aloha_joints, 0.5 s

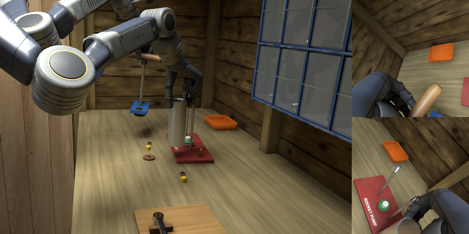R joints 10 60 -56 73 43 -73 13, 587 28 176, -4 2 -100, 82 57 -2, 42, tips 15 14 124, 24 71 126, 6 72 125, -10 42 56, -22 42 51. L joints -54 71 63 106 -78 -83 1, 498 235 283, 0 0 -100, -71 -71 0, 18, tips 14 -26 125, 20 -63 125, 4 -55 126, -13 -54 122, -28 -57 109. Torso joints 622. Base. Camera 429 -817 377, 17 95 -27, 99 -16 5
[-0.938, 1.248, 1.102, 1.847, -1.357, -1.445, 0.012, 0.19, 0.014, -0.026, 0.125, 0.020, -0.063, 0.125, 0.004, -0.055, 0.126, -0.013, -0.054, 0.122, -0.028, -0.057, 0.109, 0.168, 1.041, -0.985, 1.277, 0.750, -1.270, 0.233, 0.44, 0.015, 0.014, 0.124, 0.024, 0.071, 0.126, 0.006, 0.072, 0.125, -0.010, 0.042, 0.056, -0.022, 0.042, 0.051, 0.622, 0.000, 0.000, 0.000]

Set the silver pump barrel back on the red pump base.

[-0.939, 1.249, 1.101, 1.847, -1.360, -1.446, 0.011, 0.04, 0.014, -0.038, 0.122, 0.020, -0.062, 0.124, 0.004, -0.044, 0.121, -0.013, -0.054, 0.122, -0.028, -0.057, 0.109, -0.062, 1.127, -0.980, 1.074, 0.725, -1.205, 0.322, 0.29, 0.016, 0.030, 0.122, 0.023, 0.064, 0.124, 0.006, 0.064, 0.123, -0.010, 0.042, 0.056, -0.021, 0.042, 0.050, 0.622, 0.000, 0.000, 0.000]
